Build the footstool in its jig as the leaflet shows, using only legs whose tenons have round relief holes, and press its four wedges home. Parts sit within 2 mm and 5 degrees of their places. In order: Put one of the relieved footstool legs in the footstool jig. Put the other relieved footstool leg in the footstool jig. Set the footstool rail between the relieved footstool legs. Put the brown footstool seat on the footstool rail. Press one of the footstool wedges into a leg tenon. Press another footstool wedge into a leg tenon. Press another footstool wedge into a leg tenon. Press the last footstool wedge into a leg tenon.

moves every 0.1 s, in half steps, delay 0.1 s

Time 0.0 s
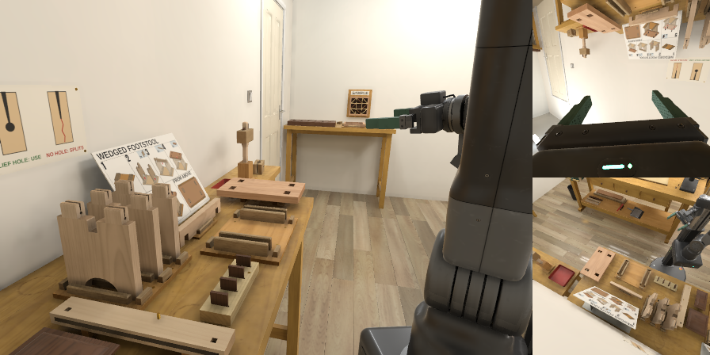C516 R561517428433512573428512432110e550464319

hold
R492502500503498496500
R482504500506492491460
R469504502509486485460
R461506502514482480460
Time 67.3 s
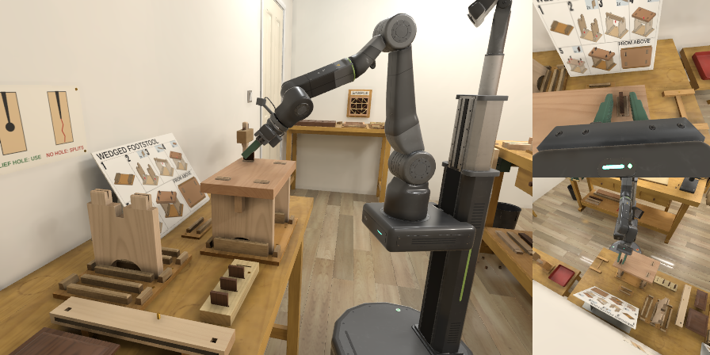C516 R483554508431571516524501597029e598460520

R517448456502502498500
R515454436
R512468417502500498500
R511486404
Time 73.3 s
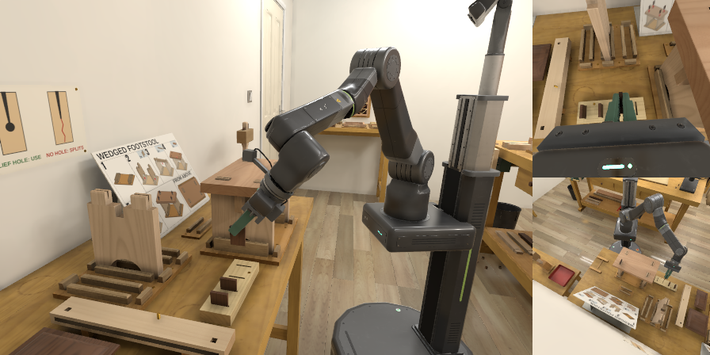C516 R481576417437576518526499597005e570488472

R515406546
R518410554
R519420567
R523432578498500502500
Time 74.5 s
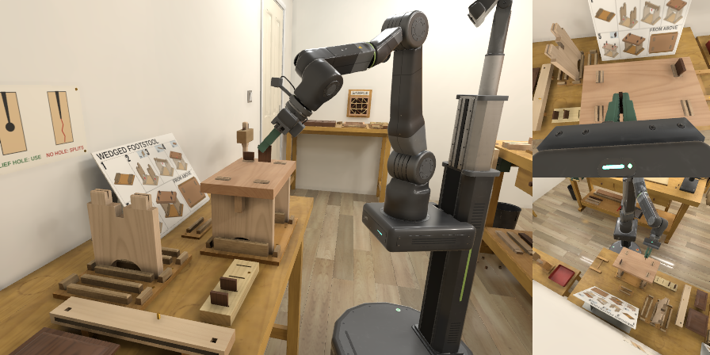C516 R496541467436575516524500597005e602460511

R533502600
R533506598
R533514592
R529522581
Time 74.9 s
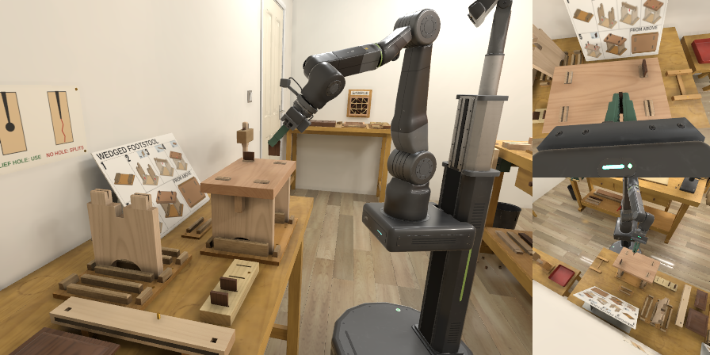C516 R503542489437576516525500597005e615457520

R520528555
R511528529
R504516511
hold
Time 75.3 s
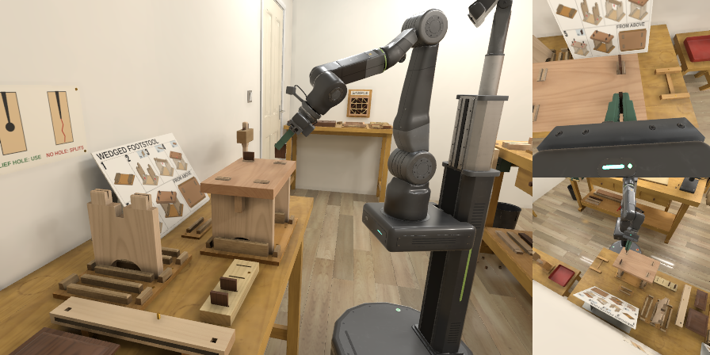C516 R508548501437576516525500597005e620457522

hold
R500500500
hold
R500502500
R500508500
R498514498
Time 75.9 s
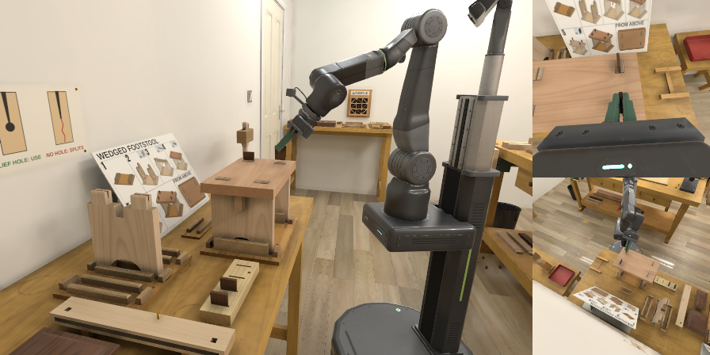C516 R508549502437576517525500597005e620457522

R498518498
R500522500
R502526502
R502526500
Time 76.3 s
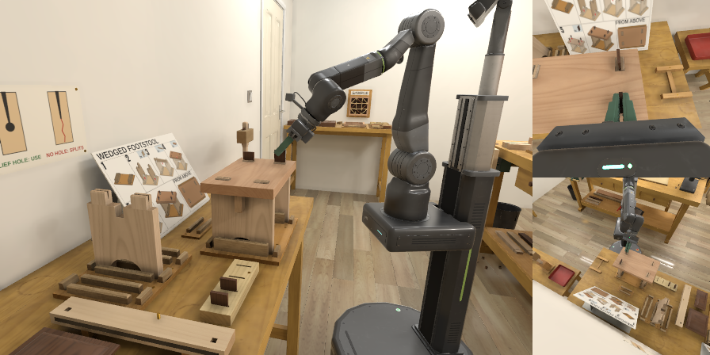C516 R508553501437576517525500597005e616457522

R502526500
R500526500
hold
R500522502
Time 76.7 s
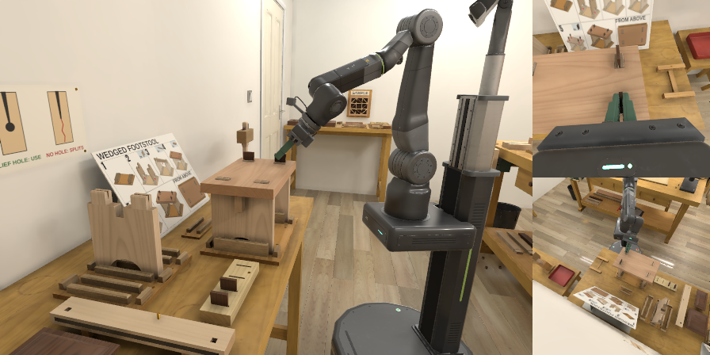C516 R508555501436575516525501597005e616457521

R500514502
R500508502500500498500
hold
hold
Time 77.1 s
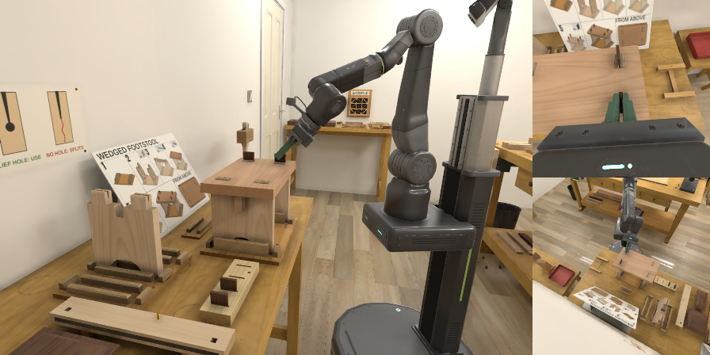C516 R508555501436575516525501597005e616457522

R500500500500500500500
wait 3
R500500500500500500525
hold
hold
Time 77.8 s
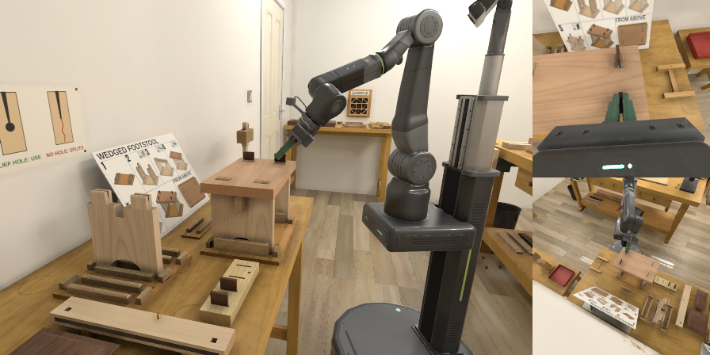C516 R508555501436575516525501597013e616457522

hold
hold
hold
R500492498
R501474494502500498500
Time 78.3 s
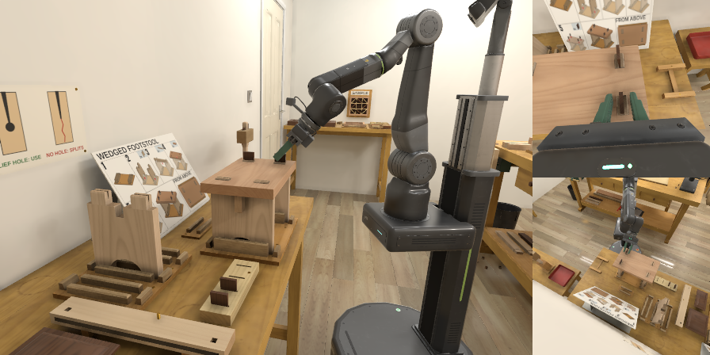C516 R508554501436575516525500597030e616457522

R501460484504502499500
R499452465504502501500
R493454444504502501500
R487468422503502496500
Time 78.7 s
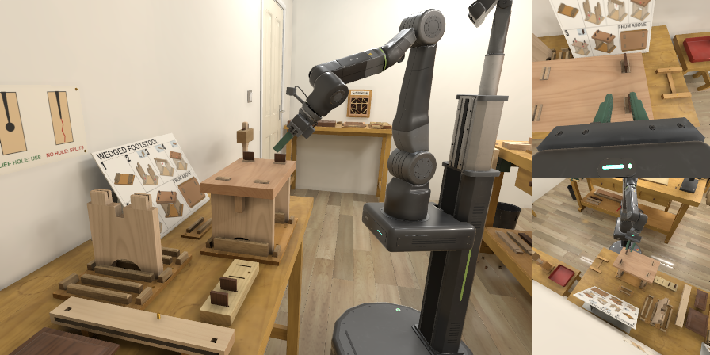C516 R507545494437575519527497596030e617457521

R482486407
R479502400501500496500
R479510398
R478512398500500498500
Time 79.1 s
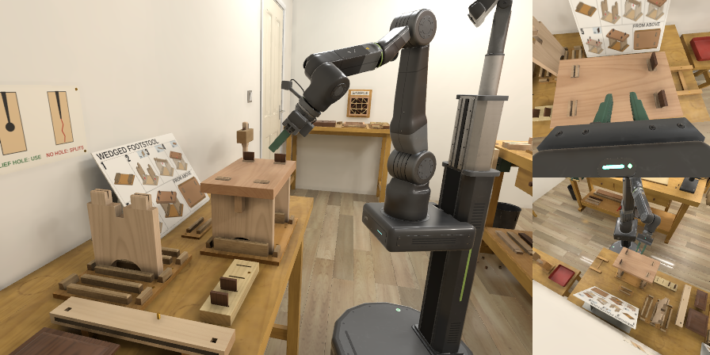C516 R503544475439576521527496596030e609458515

R478514398501500496500
R478516398503500496500
R479518400
R479520402500500498500
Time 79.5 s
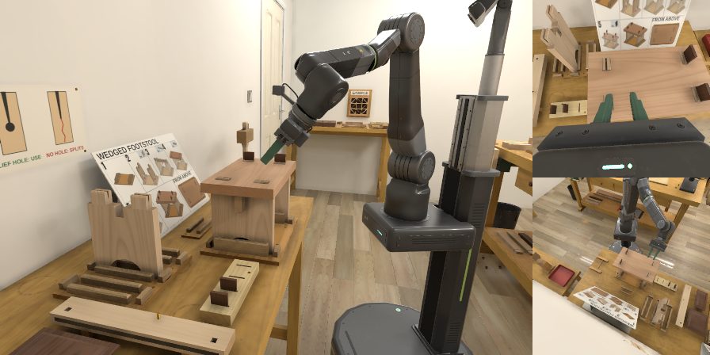C516 R498548449441577522527493596030e592465498

R478526404500500498500
R480534404502498498500
R481540409502498498500
R485550413500500498500
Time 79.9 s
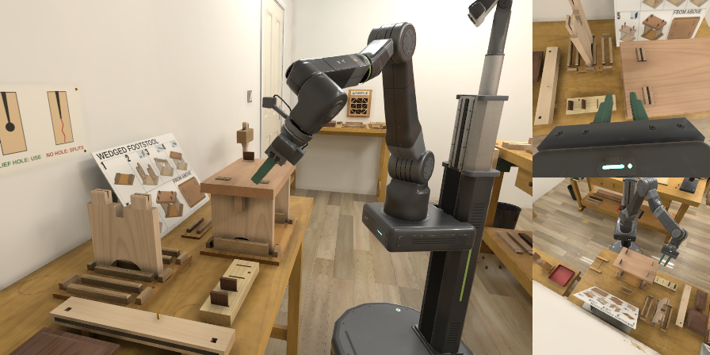C516 R493554430442578523527491596030e584472486

R485560420
R488568426496498499500
R489576433494496501500
R490582437493496503500
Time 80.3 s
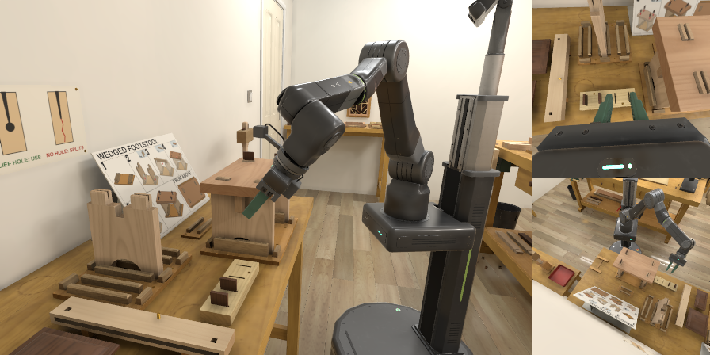C516 R490568412443579522527492596030e575485472

R489584445493496503500
R485584454493496503500
R482574466493498503500
R483556482493498503500
